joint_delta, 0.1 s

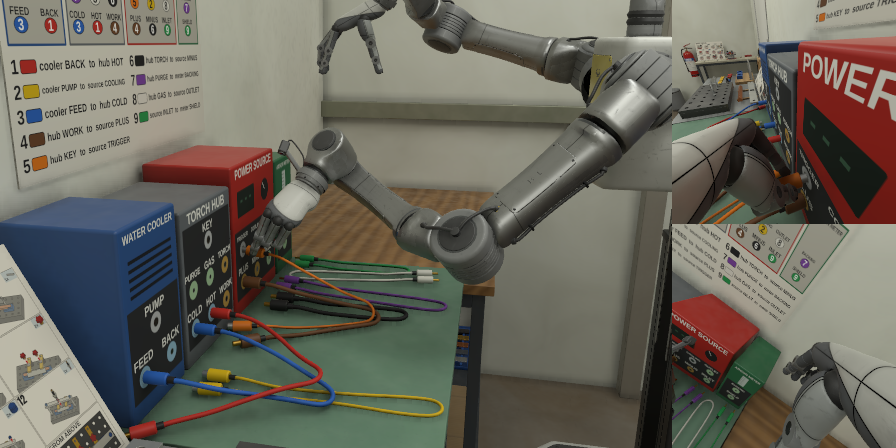R joints 95 42 -50 89 -113 101 -120, 635 -33 451, 0 0 -100, 100 0 0, 104, tips 9 -10 133, 25 112 135, 7 113 135, -11 113 131. L joints 41 24 -33 88 -5 -108 129, 746 287 132, 52 -2 -86, 0 -100 2, 4, tips 16 -37 135, 17 -65 136, 7 -48 68, -11 -46 60. Torso joints 739. Base. Camera 339 1410 507, 21 -94 -27, -97 -22 0

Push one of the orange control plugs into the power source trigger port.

R500500500499500499499500 L504498500491501506500496t503477492i504522491m500500500r500500500 B500500500
